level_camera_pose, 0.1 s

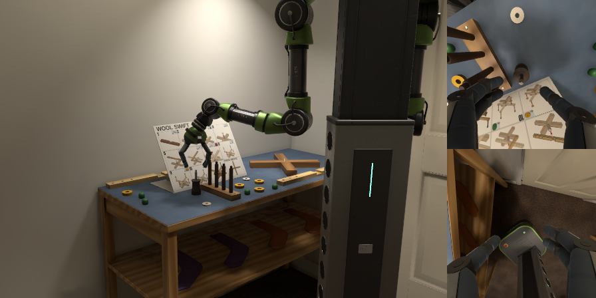R 754 461 1870, 0 100 -1, 85 -1 -53, 70, tips 0 -44 146, 12 43 147, -12 43 147. L -112 422 1644, 0 100 0, -98 0 -18, 60, tips 0 39 145, 12 -38 147, -12 -38 147. Base. Camera 1351, 0 21 98, 100 0 0
R688615717500600499585499447070t500500500i500500500m500500500 L472606661500600500402500482060t500500500i500500500m500500500 B500500500

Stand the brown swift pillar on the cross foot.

R688615717501600499585499447070 L472607661500600500402500481058t500498500i500502500m500502500
